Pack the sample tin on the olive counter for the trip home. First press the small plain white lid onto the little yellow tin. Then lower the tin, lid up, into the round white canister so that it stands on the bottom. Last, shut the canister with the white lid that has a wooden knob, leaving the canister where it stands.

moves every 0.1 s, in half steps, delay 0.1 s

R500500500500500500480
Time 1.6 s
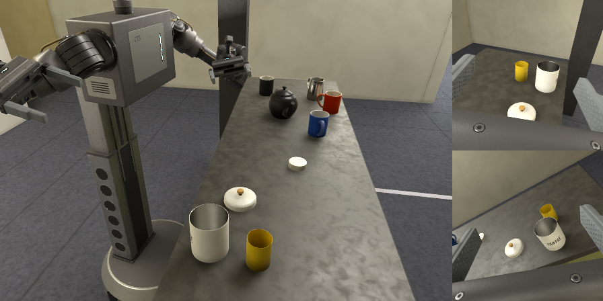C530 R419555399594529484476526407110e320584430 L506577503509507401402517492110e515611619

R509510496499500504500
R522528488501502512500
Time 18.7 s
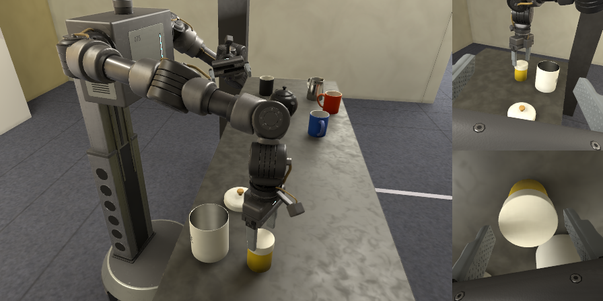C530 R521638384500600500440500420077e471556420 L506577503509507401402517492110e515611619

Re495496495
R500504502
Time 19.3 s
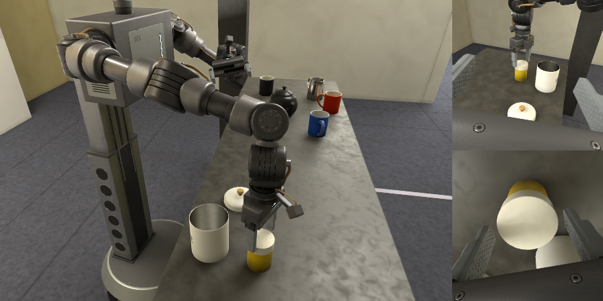C530 R521638384500600500440500420077e470556420 L506577503509507401402517492110e515611619

hold
hold
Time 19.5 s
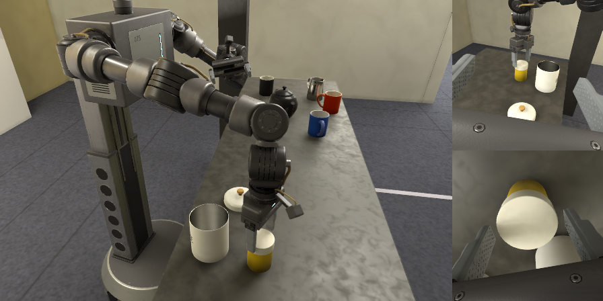C530 R521638384500600500440500420073e470555419 L506577502509507401402517492110e515611619

hold
hold
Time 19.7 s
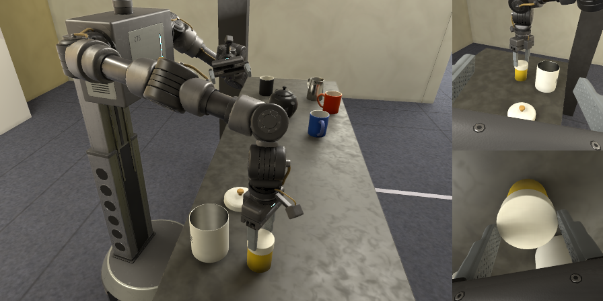C530 R521638384500600500440500420063e470555419 L506577503509507401402517492110e515611619

hold
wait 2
R500478500
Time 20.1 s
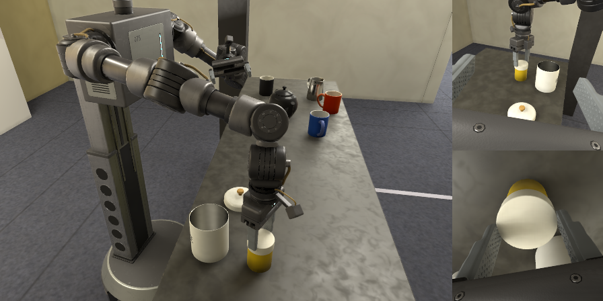C530 R521638384500600500440500420063e470555419 L506577503509507401402517492110e515611619

R500456500500502500500
R494426501
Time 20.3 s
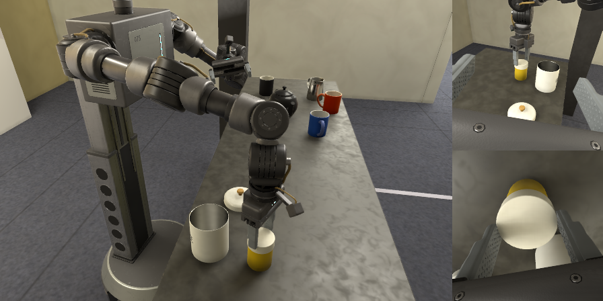C530 R521633384500600500439500421063e470552419 L506577502509507401402517492110e515611619

R487408505500504500500
R479398507e461416469
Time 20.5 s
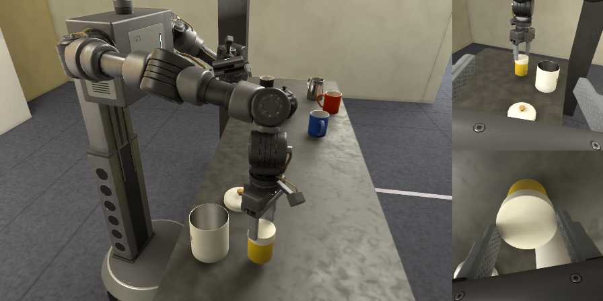C530 R520622385500600499438500421063e467545416 L506577503509507401402517492110e515611619

R468402512500504502500e450412467
R447418520500504502500e426414453
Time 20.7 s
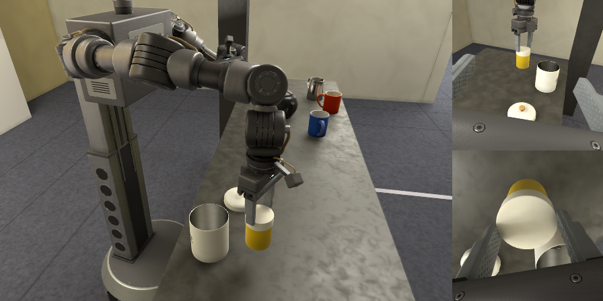C530 R517615386500600499437500422063e462536413 L506577503509507401402517492110e515611619

R428438526500504500500e405424442
R413466532502504500500e394446438
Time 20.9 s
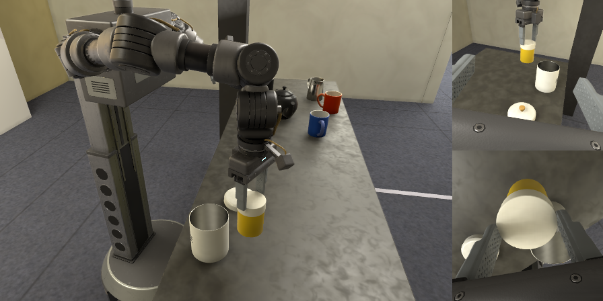C530 R510608389500600499436499423063e452528407 L506577503509507401402517492110e515611619

R406486534e397466445
R413498532502504501500e413478458
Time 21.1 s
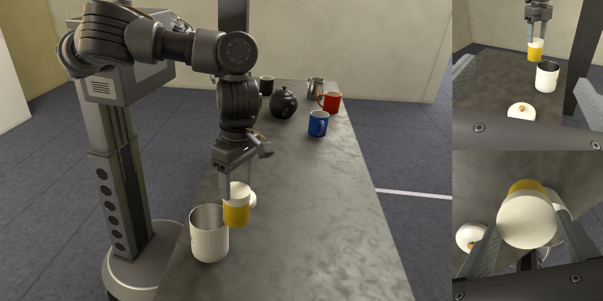C530 R498606393501600499435500424063e441524401 L506577502509507401402517492110e515611619

R431502528e435488471
R455502520
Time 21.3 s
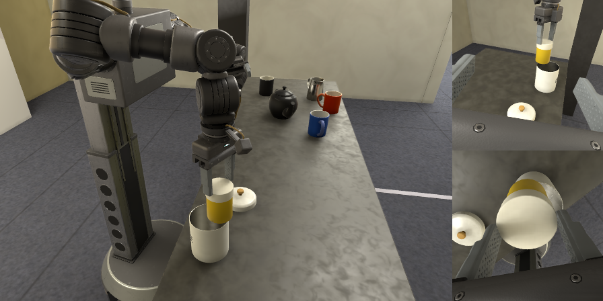C530 R493606395501600500434500425063e433522397 L505577502509507401402517492110e515611619

R476502512
R489500505
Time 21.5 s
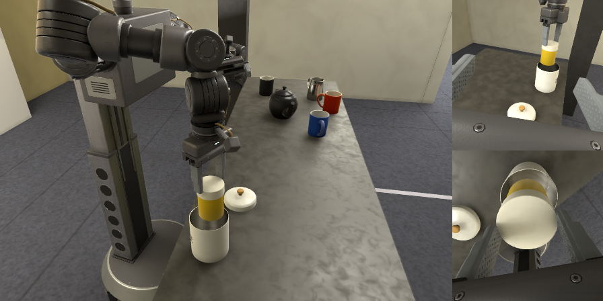C530 R490606397500600500434500424063e431522396 L506577503509507401402517492110e515611619

hold
R500500500
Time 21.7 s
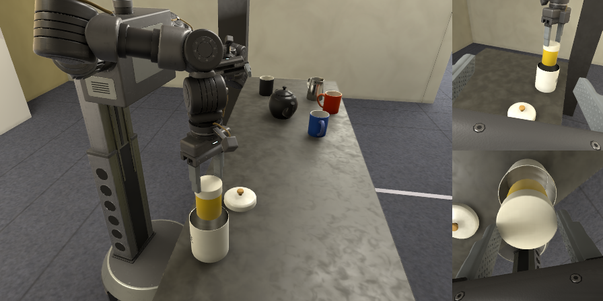C530 R489606397500600500434500425063e430522396 L506577502509507401402517492110e515611619

hold
R500504502
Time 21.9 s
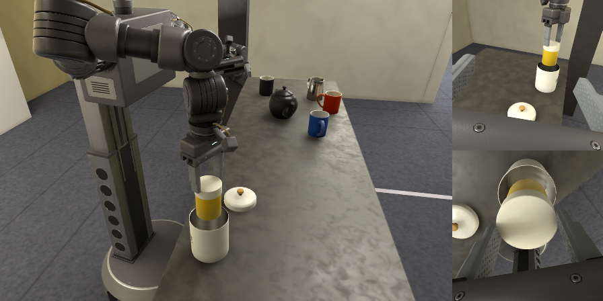C530 R489606397500600500434500425063e430522396 L506577502509507401402517492110e515611619

R500520500
R500542500
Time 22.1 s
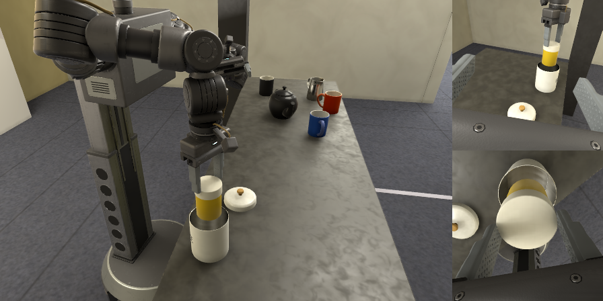C530 R489608397500600500434500424063e431523396 L506577503509507401402517492110e515611619

R500566500
R500578500
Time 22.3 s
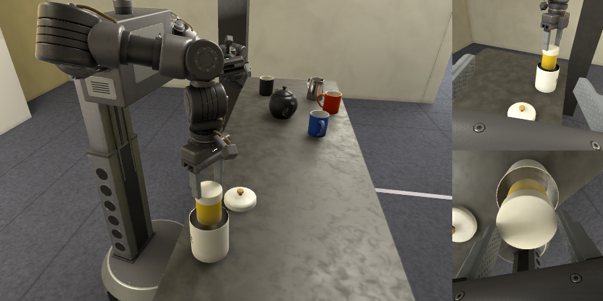C530 R489617397500600500434500425063e432527395 L506577503509507401402517492110e515611619

R500574500
R500560500500502498500
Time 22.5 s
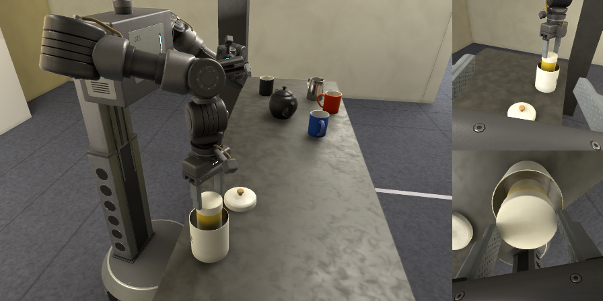C530 R490624397500600500434500425063e433531394 L506577502509507401402517492110e515611619

R500540500
R499526502
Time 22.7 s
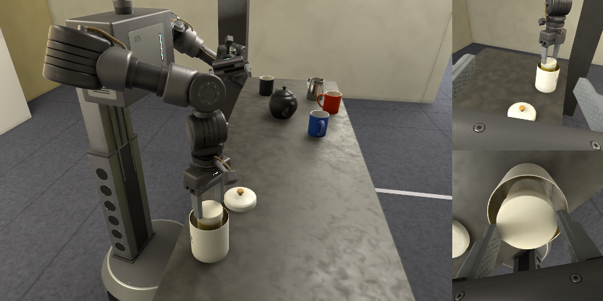C530 R490627397500600500434500425063e433534394 L506577502509507401402517492110e515611619

R500520502
R500522500
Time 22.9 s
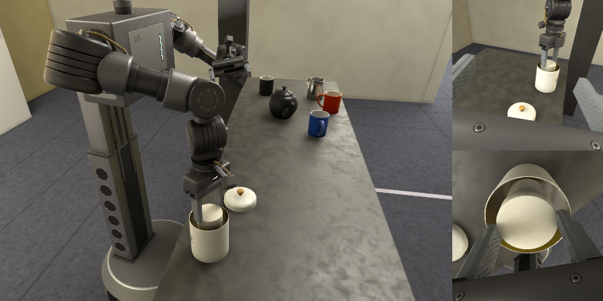C530 R489630397500600500434500425063e434536393 L506577503509507401402517492110e515611619

R500520500
R500518500e503522497
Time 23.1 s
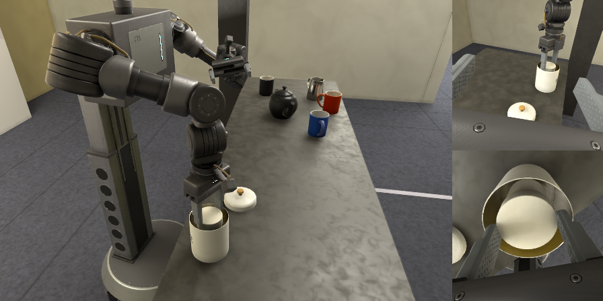C530 R490632397500600500434500425063e434537393 L506577502509507401402517492110e515611619

hold
hold
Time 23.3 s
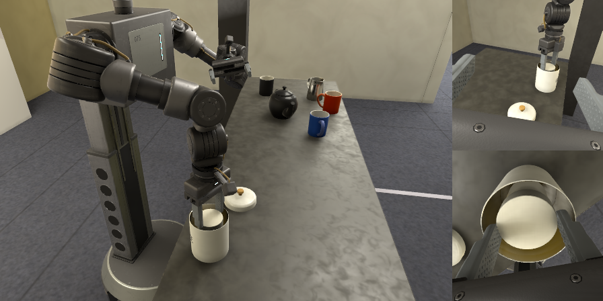C530 R490633397500600500434500425063e434539393 L506577502509507401402517492110e515611619

R498500500
hold
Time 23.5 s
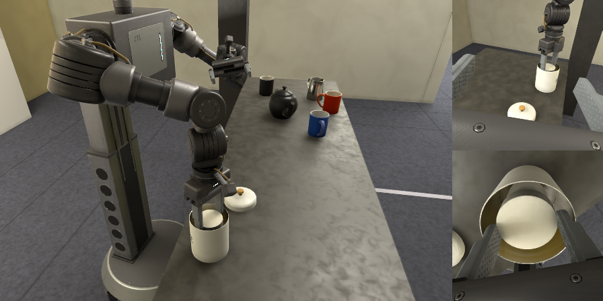C530 R490633397500600500434500425063e434539393 L506577502509507401402517492110e515611619

hold
R500508500
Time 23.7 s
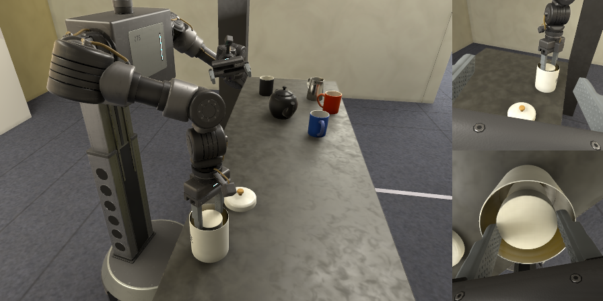C530 R490634397500600500434500425063e434539393 L506577503509507401402517492110e515611619

R500518500
R500520500
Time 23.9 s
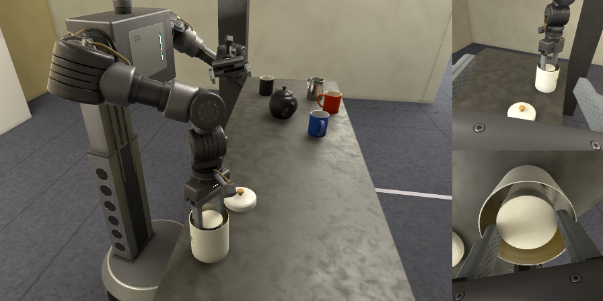C530 R489635397500600500434500425063e434540393 L506577503509507401402517492110e515611619

R500516500500500500510
R500510500500500500504
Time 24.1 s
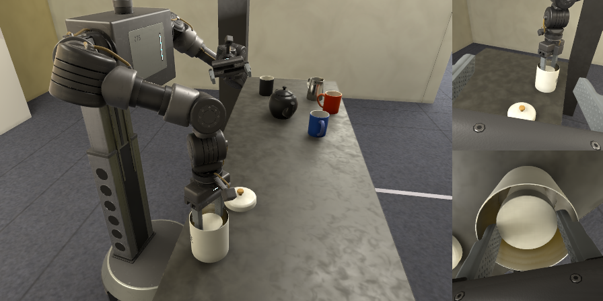C530 R490637397500600500434500425063e435541393 L506577502509507401402517492110e515611619

hold
hold
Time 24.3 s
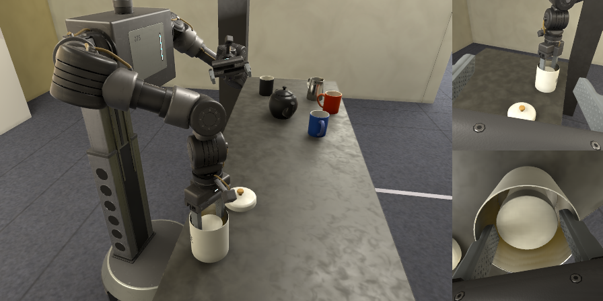C530 R490638397500600500434500425068e435542393 L506577503509507401402517492110e515611619

hold
hold
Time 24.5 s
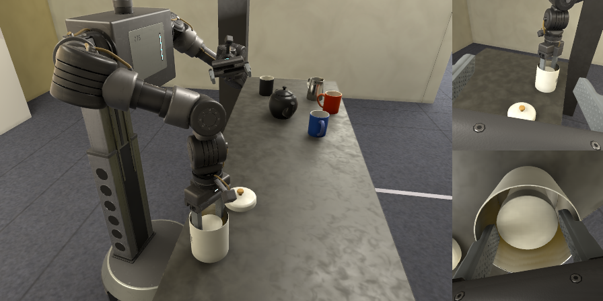C530 R490638397500600500434500425067e435542393 L506577502509507401402517492110e515611619

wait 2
R500482502
R500464500
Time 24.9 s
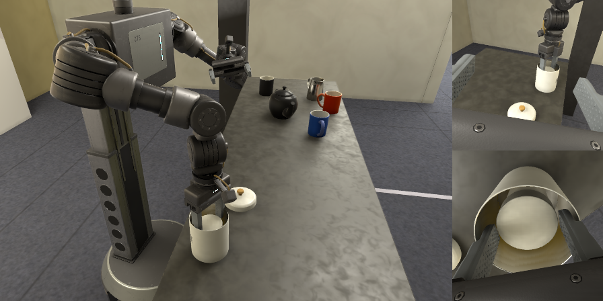C530 R489637397500600500434500425067e434541393 L506577502509507401402517492110e515611619

R500452500500498498500
R499452502498496499500
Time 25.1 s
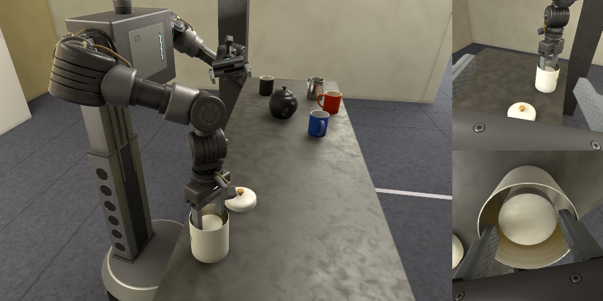C530 R490633396500600500434500425067e433539393 L506577502509507401402517492110e515611619

R505454511497494495500
R510464522496490493500
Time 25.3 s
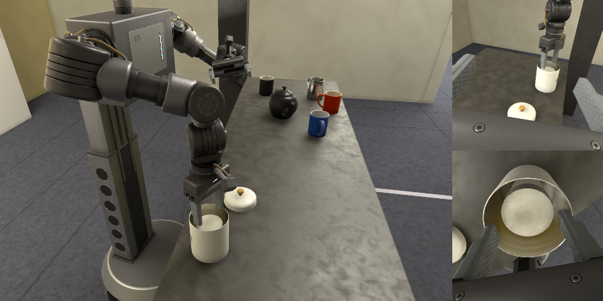C530 R490628397501600499435500424067e432536393 L506577502509507401402517492110e515611619

R521486548495486489500
R532504577492482485479e519494510
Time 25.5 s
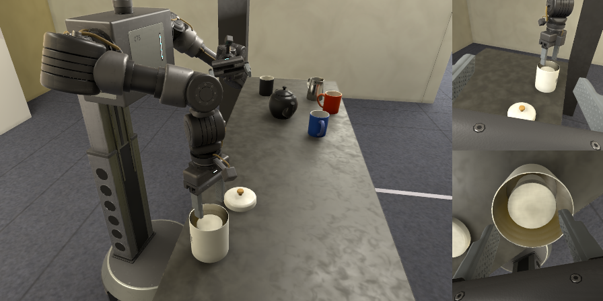C530 R492625401506600497439501420067e432535393 L506577502509507401402517492110e515611619

R539516595490480484500e535500516
R541518603489480482500e547506521
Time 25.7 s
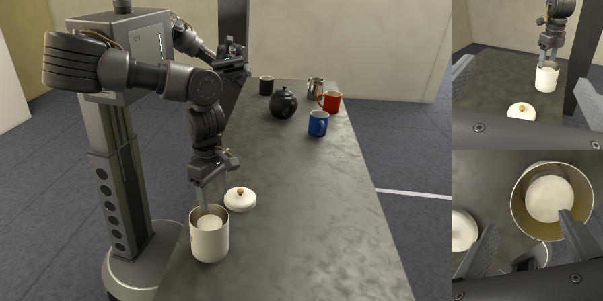C530 R496626411512599494445501416067e435535394 L506577502509507401402517492110e515611619

R541520605491478480500e554508527
R541520605491478480500
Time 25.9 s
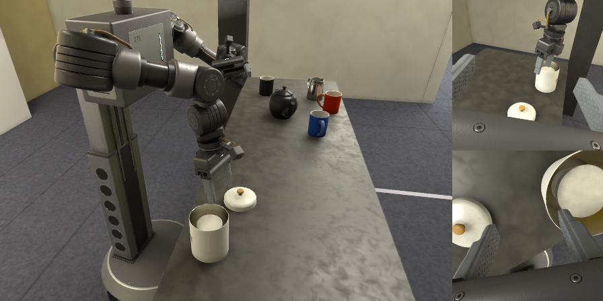C530 R499628419518598492450502413067e441535397 L506577503509507401402517492110e515611619

R541518603491478480500
R538520602491478482500
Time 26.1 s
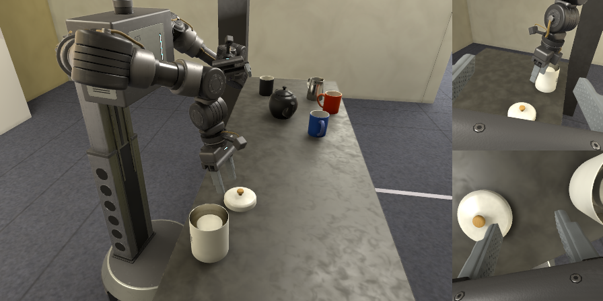C530 R503630430525596490457502410046e448537401 L506577503509507401402517492110e515611619

R531530583492480484500
R522538556492484485500
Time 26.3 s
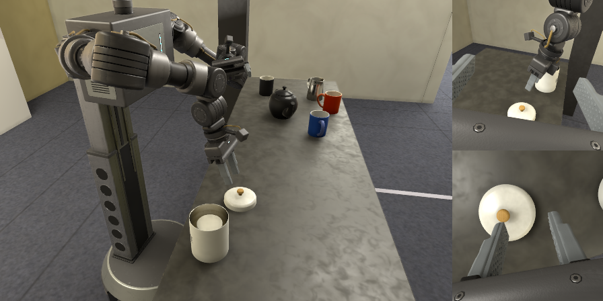C530 R507632440532594489465501406046e455539406 L506577502509507401402517492110e515611619

R513534528495488489500
R504526507499492494500
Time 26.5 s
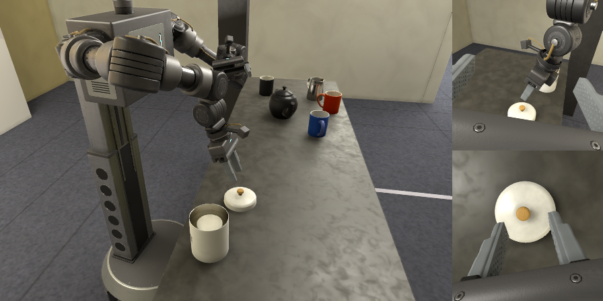C530 R510637446538592488471500404046e458543407 L506577503509507401402517492110e515611619

hold
R498504499
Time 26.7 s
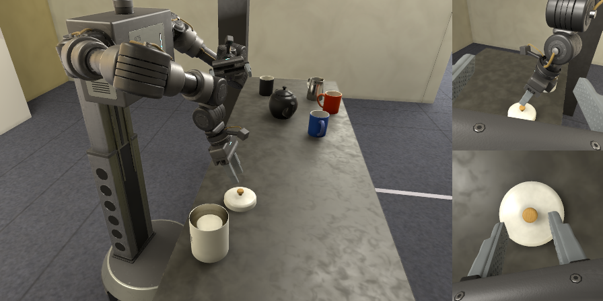C530 R510639446539591489472500404046e457544407 L506577503509507401402517492110e515611619

hold
R500500502
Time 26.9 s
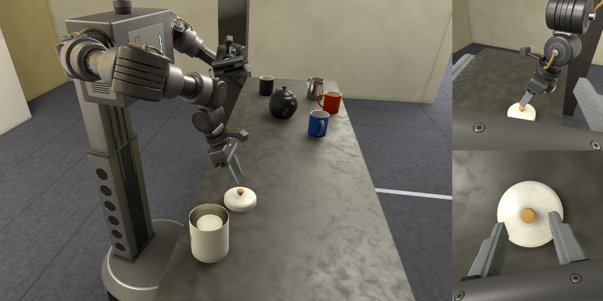C530 R509639445539591489472500404046e457544407 L506577502509507401402517492110e515611619

hold
hold
